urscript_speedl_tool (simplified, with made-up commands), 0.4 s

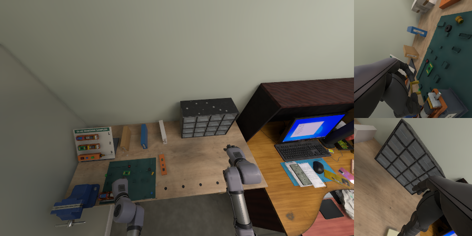R 309 696 240, 21 97 10, -7 -9 99, 96, tips 15 -12 123, 26 105 124, 5 106 125, -16 106 122, -40 102 103. L -351 820 111, -62 78 5, 7 12 -99, 13, tips 15 -26 108, 22 -64 110, 5 -45 63, -12 -43 56, -28 -40 51. Base. Camera 1804, 0 79 62, 100 0 0

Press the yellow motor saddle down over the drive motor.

right: speedl(in_tool([0.000, 0.000, 0.000, 0.00, 0.00, 0.00]), a=5)
right: rq_move(0)
right: set_thumb([0.000, 0.000, 0.000])
right: set_index([0.000, 0.000, 0.000])
right: set_middle([0.000, 0.000, 0.000])
right: set_ring([0.000, 0.000, 0.000])
right: set_little([0.000, 0.000, 0.000])
left: speedl(in_tool([-0.092, 0.066, 0.060, 0.01, -1.11, -0.16]), a=5)
left: rq_move(255)
left: set_thumb([0.000, 0.000, 0.000])
left: set_index([0.000, 0.000, 0.000])
left: set_middle([0.000, 0.000, 0.000])
left: set_ring([0.000, 0.000, 0.000])
left: set_little([0.000, 0.000, 0.000])
set_base([0.000, 0.000, 0.000])
